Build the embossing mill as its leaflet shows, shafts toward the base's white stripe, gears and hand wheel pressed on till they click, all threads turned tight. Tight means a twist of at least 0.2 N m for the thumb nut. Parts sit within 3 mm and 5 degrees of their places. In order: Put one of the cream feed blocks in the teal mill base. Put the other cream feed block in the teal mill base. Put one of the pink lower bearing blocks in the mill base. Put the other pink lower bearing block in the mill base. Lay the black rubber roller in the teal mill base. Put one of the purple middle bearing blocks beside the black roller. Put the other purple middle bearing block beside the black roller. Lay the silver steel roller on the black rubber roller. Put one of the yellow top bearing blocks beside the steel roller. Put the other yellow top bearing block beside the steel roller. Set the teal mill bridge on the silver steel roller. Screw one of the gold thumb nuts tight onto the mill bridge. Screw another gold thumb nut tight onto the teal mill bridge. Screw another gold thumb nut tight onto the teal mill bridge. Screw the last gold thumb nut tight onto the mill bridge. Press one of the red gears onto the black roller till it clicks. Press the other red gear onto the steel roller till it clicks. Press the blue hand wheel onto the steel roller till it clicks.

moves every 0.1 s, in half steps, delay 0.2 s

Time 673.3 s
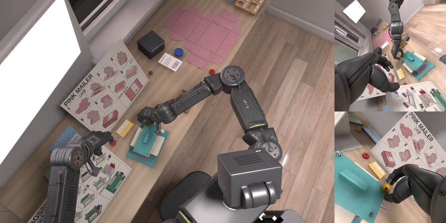C567 R480765347500600500407500538030t508516604i520558605m504559606r492536547l482535543e569705372 L448714304500600499452499412040t512487604i520434605m506434605r492466555l482467550e440681212

R477498503t501504500
R480500510t500507500
R486500519t500510499
R494500526t498512499
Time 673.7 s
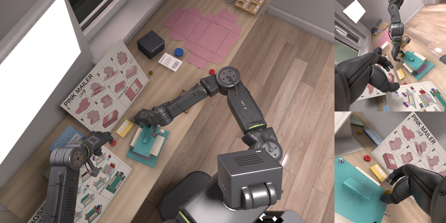C567 R477765345500600500407500538035t513510605i520558605m504559606r492536547l482535543e565706370 L448714304500600499452499412040t512487604i520434605m506434605r492466555l482467550e440681212

R503500529t495513498
R514500529t492512498
R523500525t491508499
R530502516t488501500
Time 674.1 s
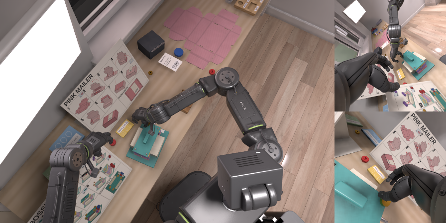C567 R474765348500600499407500538028t522517604i520558605m504559606r492536547l482535543e564706370 L448714303500600500452500412040t512487604i520434605m506434605r492466555l482467550e440681212

R533502502t489495501
R530502488t491490502
R521500478t495488502
R513500473t499487502
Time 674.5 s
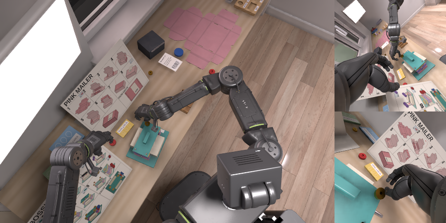C567 R478765351500600499408500538014t511532601i520558605m504559606r492536547l482535543e569706372 L448714304500600499452499412040t512487604i520434605m506434605r492466555l482467550e440681212

R502500473t503488502
R491500473t506491502
R482498482t507496501
R477498490t507500501
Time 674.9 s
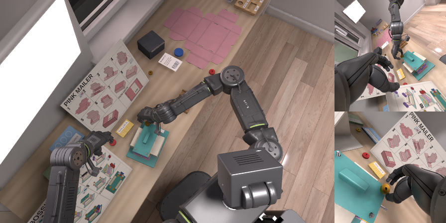C567 R480766347500600500407500538028t504518603i520558605m504559606r492536547l482535543e569706372 L448714304500600499452499412040t512487604i520434605m506434605r492466555l482467550e440681212

R477498503t505503500e477496492
R479500511t504505500e483492494
R486500519t502508499e490498496
R493500525t500511499
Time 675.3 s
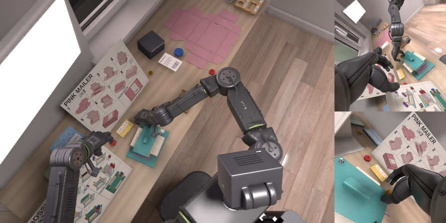C567 R477766345500600499407500538036t513510605i520558605m504559606r492536547l482535543e565707370 L448714304500600499452499412040t512487604i520434605m506434605r492466555l482467550e440681212

R499500524t496512499
R503500518t494512499
Rt490510498
hold
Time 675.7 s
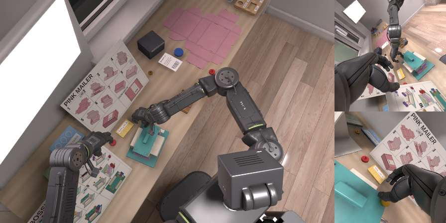C567 R474766348500600499407500538030t522515604i520558605m504559606r492536547l482535543e564706370 L448714303500600500452500412040t512487604i520434605m506434605r492466555l482467550e440680211

Rt490500499
Rt492497500
Rt493495501 Le502506504
R509500507t495493501
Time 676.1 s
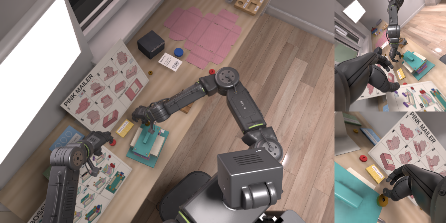C567 R474766349500600499407500538018t515528602i520558605m504559606r492536547l482535543e565706370 L448714304500600499452499412040t512487604i520434605m506434605r492466555l482467550e440680212

R518500512t497492502
R525500514t498490502
R530500505t500491502
R530500494t501490502
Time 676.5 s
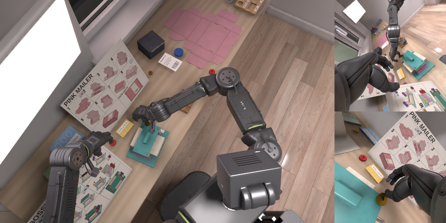C567 R475766350500600500407500538019t509526602i520558605m504559606r492536547l482535543e566707371 L448714304500600499452499412040t512487604i520434605m506434605r492466555l482467550e440681212

R526500485t502490502
R519500477t504491501
R511500474t506493501
R500500474t505497500
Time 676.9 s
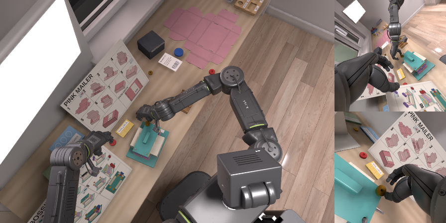C567 R479766350500600500407500538026t507520604i520558605m504559606r492536547l482535543e570707372 L448714304500600499452499412040t512487604i520434605m506434605r492466555l482467550e440681212

R491500478t504500500
R482500483t501505500r500500502l500499503
R477500492t500506500r500499503
R477498503t499507500l500499502
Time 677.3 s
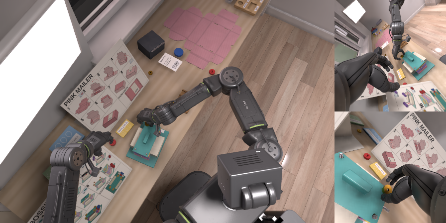C567 R480766346500600500407500538032t513514604i520558605m504559606r492536547l482535543e568707371 L448714304500600499452499412040t512487604i520434605m506434605r492466555l482467550e440681212

R479498513t499507500l500500501
R487500521t498509499r500500502l500500501
R494500528t496510499e500496500
R506500530t494509499e510490504
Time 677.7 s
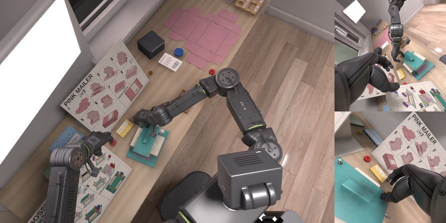C567 R476766345500600500407500538032t516514605i520558605m504559606r492535550l481534545e564708370 L448714304500600500452499412040t512487604i520434605m506434605r492466555l482467550e440681212

R517500530t491507499r500499501l501500501e517496506
R526502522t489501499e523498508 Le499502503
R531502511500500500500t490496500e523498508
R532502498t493492501e520502507 Le498510501
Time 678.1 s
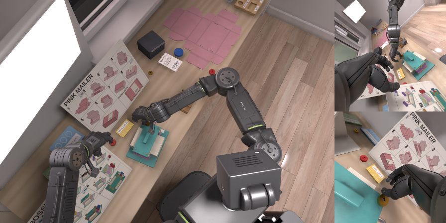C567 R475766349500600500408500538017t517528603i520558605m504559606r492535551l482534546e565707370 L448714304500600499452499412040t512487604i520434605m506434605r492466555l482467550e440681212

R527500487t497489501
R519498477t500490501
R509500475t503492501
R498498475t505495501
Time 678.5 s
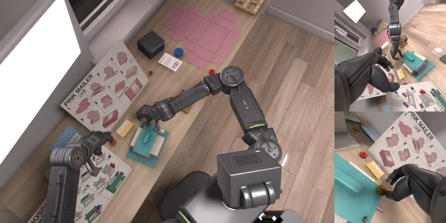C567 R480766350500600500408500538021t506524603i520558605m504559606r492534552l482534547e569707372 L448714304500600499452499412040t512487604i520434605m506434605r492466555l482467550e440682212

R488498477t505498501
R482498483t505501501
R477500492t505503500
R477500503t505506500
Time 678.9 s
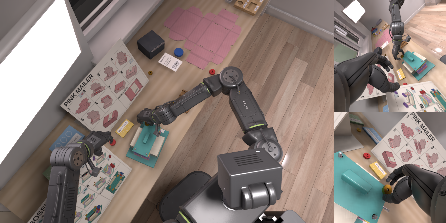C567 R480766346500600500408500538031t509514604i520558605m504559606r492534552l482534547e568707371 L448714304500600499452499412040t512487604i520434605m506434605r492466555l482467550e440682212

R479500511t502507499
R487498521t500509499
R494498526t498511499
R501500523t495510499
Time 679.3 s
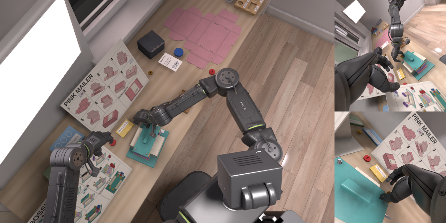C567 R476766345500600500408500538033t516513605i520558605m504559606r492534552l482534547e564708370 L448714304500600499452499412040t512487604i520434605m506434605r492466555l482467550e440682212

Rt492508499
Rt491503499
Rt491499500
R505500502t492496500
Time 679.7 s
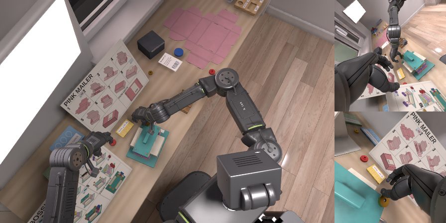C567 R474766348500600499408500538020t518525604i520558605m504559606r492534552l482534547e565708370 L448714304500600499452499412040t512487604i520434605m506434605r492466555l482467550e440682212

Rt493494501
Rt494492501
R509500505t496491501
R514500507t497490501
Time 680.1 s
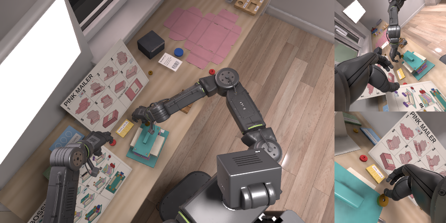C567 R474766349500600499408500538018t512528603i520558605m504559606r492534552l482534547e565708370 L448714304500600499452499412040t512487604i520434605m506434605r492466555l482467550e440682212

R516500508t498488501
R518500508t498487502
R518500508t499485502
R519502503t501485502
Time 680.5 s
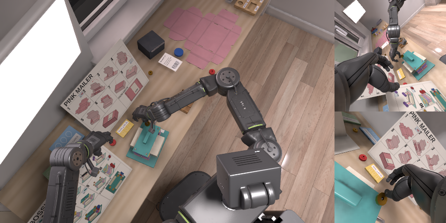C567 R475766350500600500408500538019t510527603i520558605m504559606r492534552l482534547e566708371 L448714304500600499452499412040t512487604i520434605m506434605r492466555l482467550e440682212

R518502497t502485502
R519502492t504488501e505492502
R516500491t506492501e507494501 Le498504505
R516500491t507497501 Le500496504
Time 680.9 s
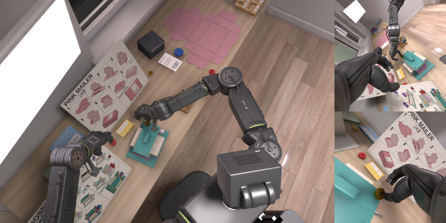C567 R477766351500600500408500538028t507517604i520558605m504559606r492534552l482534547e568708371 L448714304500600499452499412040t512487604i520434605m506434605r492466555l482467550e440682212

R512498493t505502500
R509500490t503505500
R507500486t502506500
R505498485t502506500
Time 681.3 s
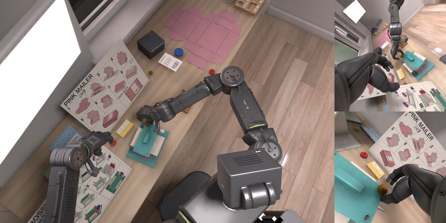C567 R480766350500600500408500538035t513510605i520558605m504559606r492534552l482534547e570707372 L448714304500600499452499412040t512487604i520434605m506434605r492466555l482467550e440681212

R505498485t502507500
R501498487t501507499
R497500488t500507499
R492498490t500506499
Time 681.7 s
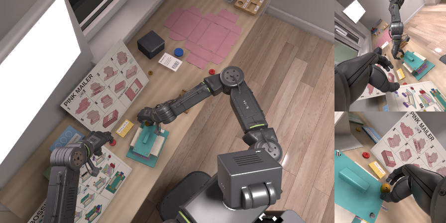C567 R480766348500600500408500538031t514515605i520558605m504559606r492534552l482534547e569707372 L448714304500600499452499412040t512487604i520434605m506434605r492466555l482467550e440681212

R490498491t501507499
R487498490
R486498493t502509498
R487498499
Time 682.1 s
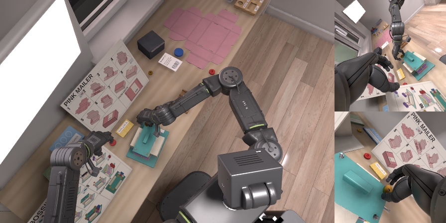C567 R480766346500600499408500538030t512516605i520558605m504559606r492534552l482534547e568707371 L448714304500600499452499412040t512487604i520434605m506434605r492466555l482467550e440681212

R488498503t500510498
R487498505
R488498507t497508499
R491500510
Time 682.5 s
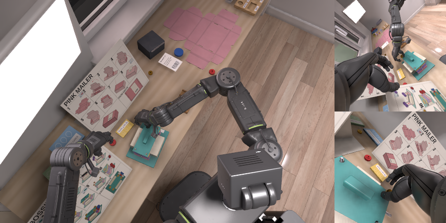C567 R477766345500600499408500538027t516519604i520558605m504559606r492534552l482534547e565708370 L448714304500600499452499412040t512487604i520434605m506434605r492466555l482467550e440681212

R495500513t495504499
R500500515
R500500517t494500500
R502500516t494498500
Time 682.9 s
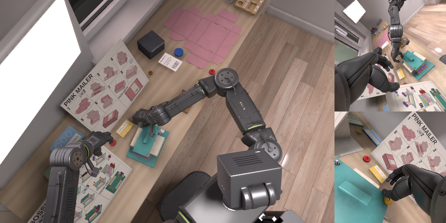C567 R475766346500600499408500538021t516525604i520558605m504559606r492534552l482534547e564708370 L448714304500600499452499412040t512487604i520434605m506434605r492466555l482467550e440681212

R504500516t493496501
R509500516t493494501
R512500514t494492501
R516500513t495491501
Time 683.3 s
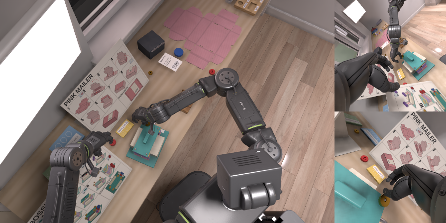C567 R474766348500600499408500538018t514527603i520558605m504559606r492534552l482534547e564708370 L448714304500600499452499412040t512487604i520434605m506434605r492466555l482467550e440681212

R517500510t496489501
R517502506t497488502
R518502501t499488502
R518502497t501488502
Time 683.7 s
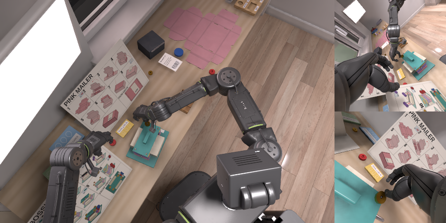C567 R476766351500600500408500538019t509526603i520558605m504559606r492534552l482534547e567708371 L448714304500600499452499412040t512487604i520434605m506434605r492466555l482467550e440681212

R517500493t504489501
R517500493t505492501
R516500491t506495501
R513500490t507498500e500494500
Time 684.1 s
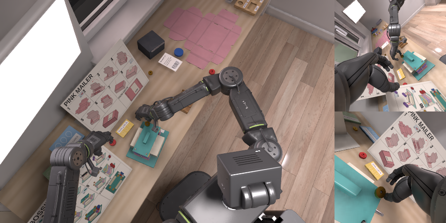C567 R478766351500600500408500538028t507517604i520558605m504559606r492534552l482534547e569708372 L448714304500600499452499412040t512487604i520434605m506434605r492466555l482467550e440681212

R508500488t505501500
R505498487t503503500
R505498485t503504500
R503498486t502506500
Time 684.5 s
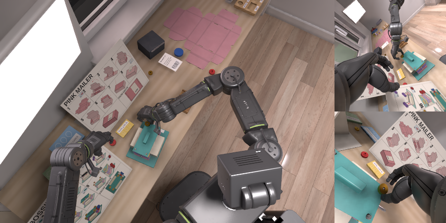C567 R480766349500600500408500538033t513513605i520558605m504559606r492534552l482534547e570707372 L448714304500600499452499412040t512487604i520434605m506434605r492466555l482467550e440682212

R499500487t501506499
R495500489t500506499
R491498489t500506499
R489498489t501507499
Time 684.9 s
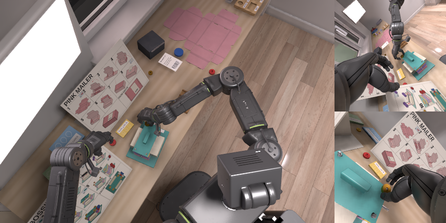C567 R480766347500600500408500538030t514516605i520558605m504559606r492534552l482534547e569707372 L448714304500600499452499412040t512487604i520434605m506434605r492466555l482467550e440682212

R487498490t501508499
R487498495t501509499
R487498501t501510499
R487498505
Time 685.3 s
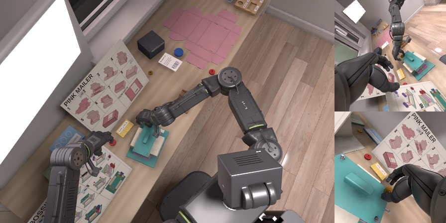C567 R479766345500600499407500538030t513516605i520558605m504559606r492534552l482534547e567707371 L448714304500600499452499412040t512487604i520434605m506434605r492466555l482467550e440682212

R488498507t500511498
R486498508t499511498
R489500511t497512498
R495500515t496510498
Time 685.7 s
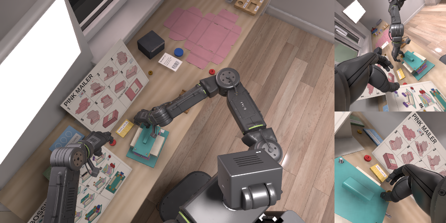C567 R476766345500600499408500538029t516517605i520558605m504559606r492534552l482534547e565708370 L448714304500600499452499412040t512487604i520434605m506434605r492466555l482467550e440682212

R500500515t495504499
R502498516t495500499
R502498514t496497500
R505498513t497495501
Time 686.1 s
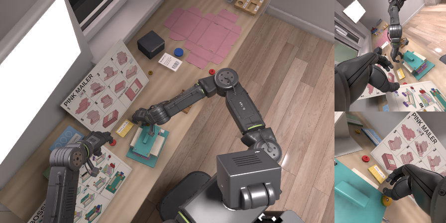C567 R474766347500600499408500538017t515529603i520558605m504559606r492534552l482534547e564708370 L448714304500600499452499412040t512487604i520434605m506434605r492466555l482467550e440681212

R509500511t497494501
R513500510t497492502
R515500509t498491502
R516500508t499490502
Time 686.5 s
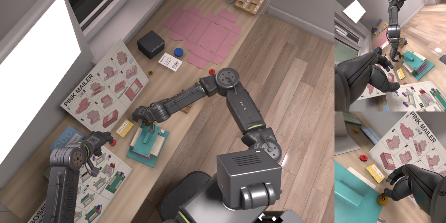C567 R475766349500600500408500538017t512529602i520558605m504559606r492534552l482534547e565708370 L448714304500600499452499412040t512487604i520434605m506434605r492466555l482467550e440682212

R517500504t499488502
R519502499t499487502
R519502494t499485502
R520502492t500483503
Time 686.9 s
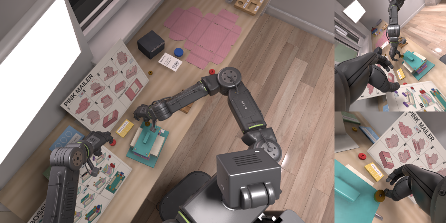C567 R476766351500600500408500538018t512528602i520558605m504559606r492534552l482534547e567708371 L448714304500600499452499412040t512487604i520434605m506434605r492466555l482467550e440682212

R504498498t501481503
R499500498t502479503
Rt504479502
Rt505481502
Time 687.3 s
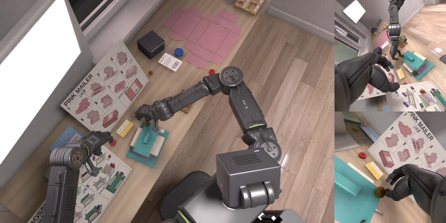C567 R478766351500600500408500538018t510528603i520558605m504559606r492534552l482534547e569707372 L448714304500600499452499412040t512487604i520434605m506434605r492466555l482467550e440682212

Rt506481502
hold
Rt507481501
hold
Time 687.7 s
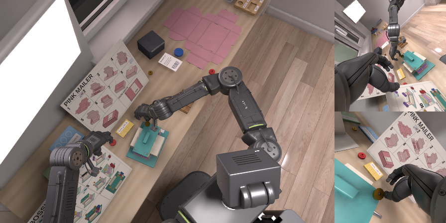C567 R477766352500600500408500538023t510522604i520558605m504559606r492534552l482534547e568707371 L448714304500600499452499412040t512487604i520434605m506434605r492466555l482467550e440682211

R505498496t508477500i500504500m501504500r500500501l500499501
R502484499500498500500t509476500r500500502l500500501
R503474501501488502500t509476500l500500501
R505478496499472503500t509480499r500500502l500500501
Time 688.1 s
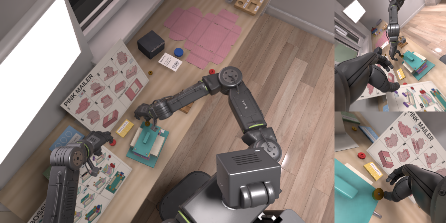C567 R477766352500600500408500538026t510521604i520559605m505560606r492534552l482533547e568707371 L448714304500600499452499412040t512487604i520434605m506434605r492466555l482467550e440682211

R506488493499460503500t503498500l500500501
R508496493499452503500t496513501l500500501
R510498492499450503500t494517501r500500501l500500501
R510498492499448503500
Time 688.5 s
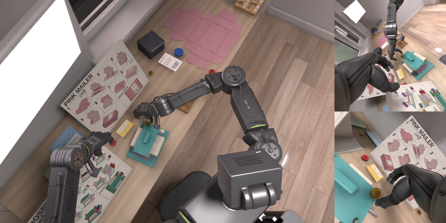C567 R477762352499600500403499525051t519498604i520562605m505563606r492534554l482533549e570706372 L448714303500600500452499412040t512487604i520434605m506434605r492466555l482467550e440682211

R511498491498448505500t498507500e512498504
R511498491498448505500
R511498491499450503500
R510500492499450503500
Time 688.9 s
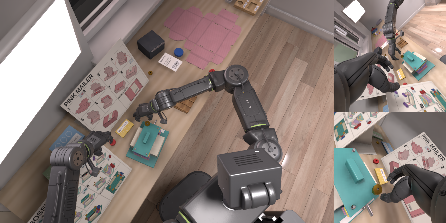C567 R479762350498600499400498493035t513514605i520562605m505563606r492534555l482533549e574706373 L448714304500600499452499412040t512487604i520434605m506434605r492466555l482467550e440682212

R509500490499448503500t499500499
R509500490499448503500
R511498489499448503500
R511498491500448504500
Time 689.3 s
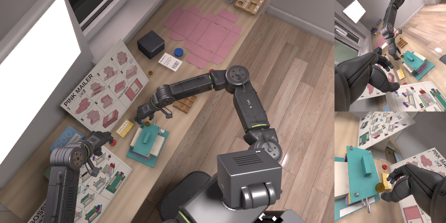C567 R480762349497600497407496463034t513516605i520562605m505563606r492534555l482533549e574708373 L448714304500600499452499412040t512487604i520434605m506434605r492466555l482467550e440681212

R511498491500450504500
R510498492499454503500
R508498493499464503500
hold
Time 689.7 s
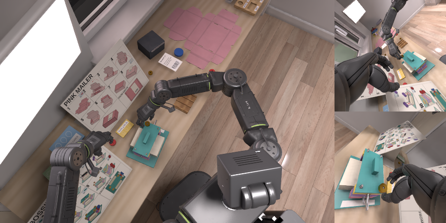C567 R481762347496600496423494436034t512516604i520562605m505563606r492534555l482533549e573713372 L448714304500600499452499412040t512487604i520434605m506434605r492466555l482467550e440681212

hold
R504500498500498500500
hold
hold
